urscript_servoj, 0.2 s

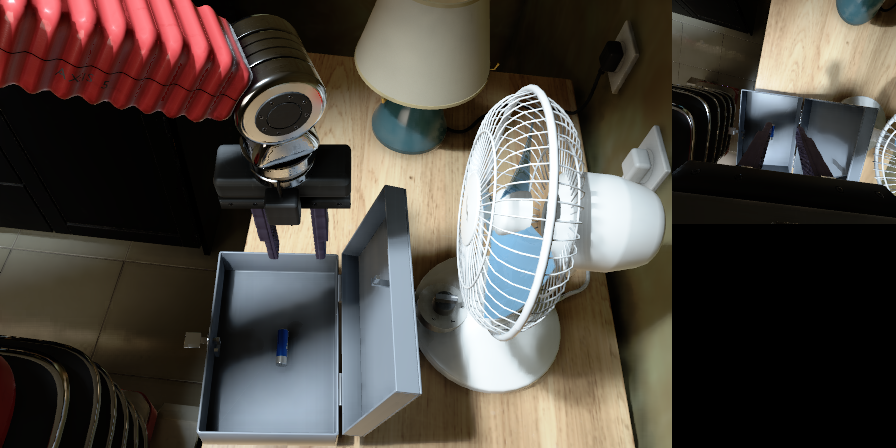R joints 62 17 105 2 53 -68, 275 -474 936, 6 -7 -100, 8 -99 7, 44. Camera -94 -530 1544, 56 2 -83, 10 -99 4
servoj([1.0876, 0.2953, 1.8375, 0.0263, 0.9237, -1.1868])
rq_move(167)

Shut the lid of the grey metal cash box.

servoj([1.0182, 0.2955, 1.7095, -0.0755, 1.0581, -1.0626])
rq_move(159)
